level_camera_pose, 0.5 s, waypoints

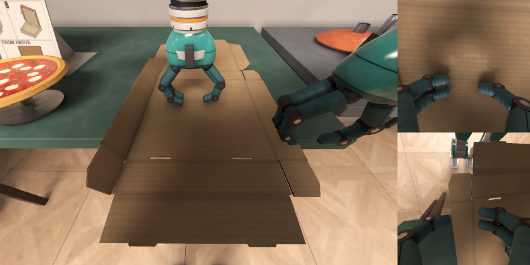R 166 175 132, -20 98 0, -98 -20 1, 46, tips 0 -32 129, 12 31 130, -12 31 131. L -13 209 276, 1 100 0, 100 -1 -1, 45, tips 0 31 130, 12 -30 131, -12 -30 131. Base. Head 0 50. Camera 217, 0 77 64, 100 0 0
R542544283480598500402480501046t500500500i500500500m500500500 L497552319501600500600499499045t500500500i500500500m500500500 B500500500 E500500

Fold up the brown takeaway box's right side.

R542555283465594500406465501045 L496556319501600500600499499045i500500501
